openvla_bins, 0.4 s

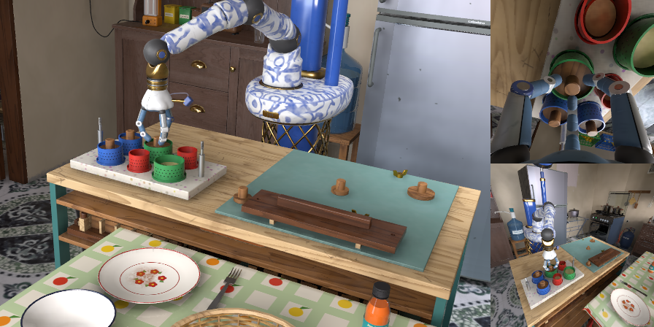R -257 -77 1759, -4 93 38, -54 30 -79, 38, tips 0 -27 147, 24 14 147, -23 14 146. Base. Camera 698, 6 -92 -38

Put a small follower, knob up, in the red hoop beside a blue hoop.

137 100 115 128 126 128 70 128 128 128 128 128 128 128 128 128 128 128 128
